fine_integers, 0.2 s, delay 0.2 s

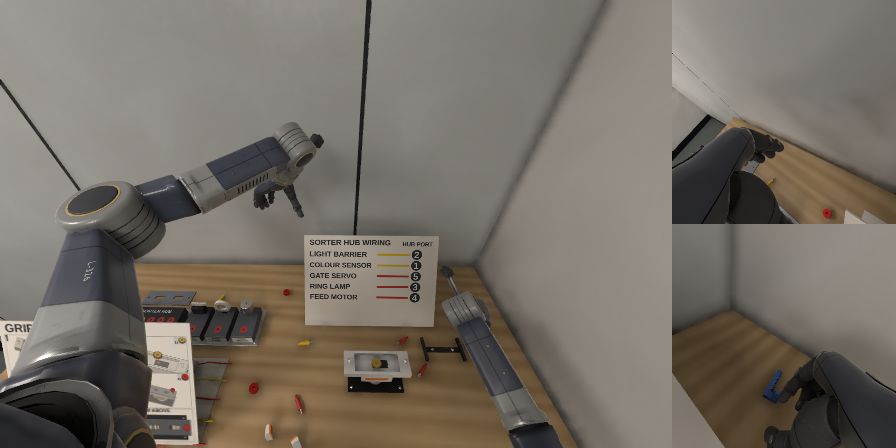R 614 -251 88, 33 15 -93, 43 -90 0, 17, tips 15 23 125, 15 66 125, 7 44 74, -10 40 66, -21 39 59. L 636 285 383, 13 -8 -99, -36 -93 3, 96, tips 15 12 123, 21 -106 124, 4 -106 125, -13 -107 122, -28 -104 102. Base. Camera 119 20 755, 77 18 -61, 22 -98 0
61391,-25068,8789,-29413,-6667,-5474,1690,1532,2304,12465,1542,6636,12544,659,4351,7374,-1000,4021,6611,-2119,3892,5933,63616,28478,38319,30241,-5626,2272,9600,1502,1199,12309,2110,-10565,12424,399,-10619,12530,-1255,-10690,12154,-2815,-10437,10222,0,0,0

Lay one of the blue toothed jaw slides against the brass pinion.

62324,-30074,5768,-29761,-5096,-5775,603,1536,3240,12256,1637,5751,12345,663,4345,7034,-977,4119,6319,-2135,3991,5693,63627,28459,38326,30246,-5628,2279,9600,1501,1195,12310,2112,-10563,12425,399,-10616,12531,-1257,-10692,12153,-2816,-10435,10223,-6,17,2
